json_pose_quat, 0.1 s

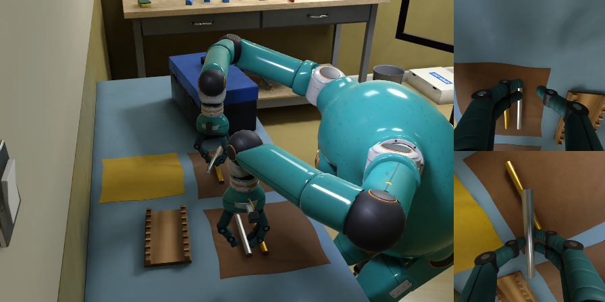R 451 -114 85, 1 0 -100, -94 34 -1, 10, tips 0 -14 145, 12 14 146, -12 14 146. L 419 246 91, 0 0 -100, 100 7 0, 21, tips 0 20 146, 12 -18 146, -12 -18 147. Base. Camera 548 1032 788, -10 -86 -51, -99 12 0
{"right": {"position": [0.451, -0.114, 0.085], "rotation": [0.003, -0.576, 0.817, -0.002], "gripper": 0.010, "thumb": [0.000, -0.014, 0.145], "index": [0.012, 0.014, 0.146], "middle": [-0.012, 0.014, 0.146]}, "left": {"position": [0.419, 0.246, 0.091], "rotation": [0.001, 0.683, 0.730, 0.001], "gripper": 0.021, "thumb": [0.000, 0.020, 0.146], "index": [0.012, -0.018, 0.146], "middle": [-0.012, -0.018, 0.147]}, "base": [0.000, 0.000, 0.000]}

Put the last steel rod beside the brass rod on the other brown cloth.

{"right": {"position": [0.435, -0.132, 0.083], "rotation": [0.003, -0.629, 0.778, -0.001], "gripper": 0.000, "thumb": [0.000, 0.001, 0.138], "index": [0.012, 0.002, 0.142], "middle": [-0.012, 0.001, 0.141]}, "left": {"position": [0.419, 0.245, 0.090]}}
